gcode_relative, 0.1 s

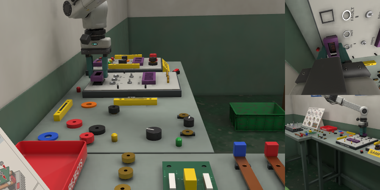R 857 -230 58, 0 0 -100, -100 7 0, 40. Base. Camera 734 823 310, -3 -95 -30, -100 3 -3

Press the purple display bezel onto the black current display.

G91 G1 X0.3 Y0.2 Z-3.4 A0.0 B0.0 C0.0 S29.8
